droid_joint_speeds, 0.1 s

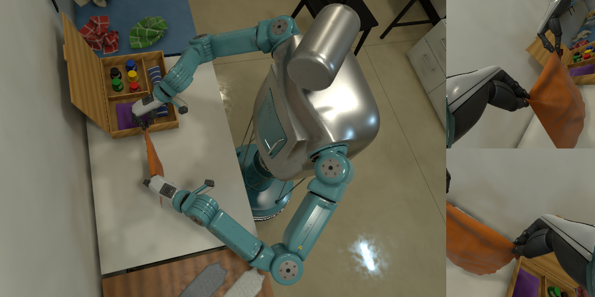R joints 61 23 -46 108 28 -89 57, 564 -80 277, 14 21 -97, 99 0 14, 0, tips 15 40 125, 23 48 125, 5 48 126. L joints 58 48 -50 108 60 -44 14, 563 129 276, 28 -33 -90, -71 55 -43, 0, tips 13 -38 125, 23 -47 125, 5 -50 126. Torso joints 322. Base. Camera 531 404 1275, -20 -33 -92, -96 23 12

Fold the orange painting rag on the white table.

[-0.09, 0.02, -0.06, 0.01, -0.05, 0.05, -0.03, 1.00, 0.000, 0.000, 0.000, 0.000, 0.000, 0.000, 0.000, 0.000, 0.000, -0.11, 0.01, -0.05, 0.00, -0.04, 0.07, -0.05, 1.00, 0.000, 0.000, 0.000, 0.000, 0.000, 0.000, 0.000, 0.000, 0.000, 0.000, 0.000, 0.000, 0.00]
